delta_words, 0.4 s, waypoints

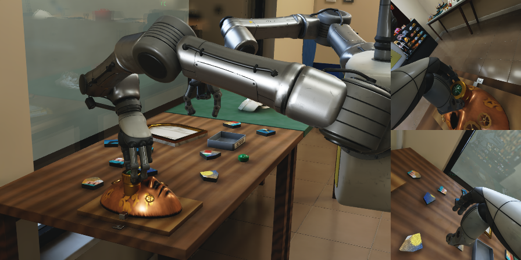R 29 401 1559, 0 100 0, -90 0 44, 58, tips 13 14 134, 26 88 135, 6 87 136, -11 43 72. L -144 477 1238, 0 100 0, -46 0 89, 39, tips 14 -23 134, 26 -79 135, 6 -77 135, -11 -45 63. Base. Camera 1389, 0 28 96, 100 -2 0

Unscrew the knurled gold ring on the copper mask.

R right 0 tipaway 0 open 1t500500500i500500500m500500500r500501500 L left 2 near 3 ccw 52 close 15t504462487i498519495m500517494r500499498 B500500500
